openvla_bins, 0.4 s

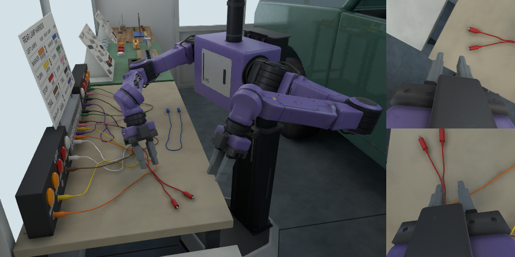R -136 106 996, 29 96 4, -82 27 -50, 30. L 63 122 867, -36 90 23, -51 -40 76, 30. Base. Camera 626, 0 -89 -46

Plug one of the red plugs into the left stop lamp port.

128 128 128 128 128 128 82 128 128 128 128 128 128 82 128 128 161
